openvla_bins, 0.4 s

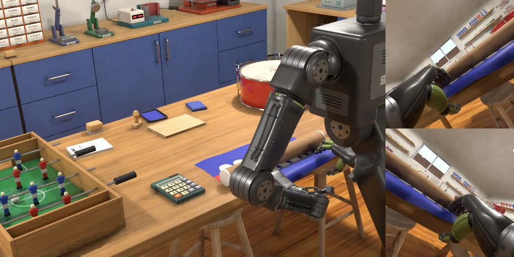R 455 114 1872, -43 38 82, -43 -88 18, 66, tips 15 5 125, 21 87 126, 4 86 126, -13 86 121, -27 86 109. L 229 192 1723, -45 37 82, 43 89 -17, 65, tips 15 -6 124, 21 -86 125, 4 -87 126, -13 -87 121, -27 -87 110. Base. Camera 851, -6 -92 -39

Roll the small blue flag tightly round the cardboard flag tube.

118 124 141 128 127 128 146 128 131 128 128 124 128 128 124 128 128 124 128 128 123 128 118 125 141 128 128 128 136 128 125 128 128 133 128 128 133 128 128 133 128 128 127 127 128 128 128
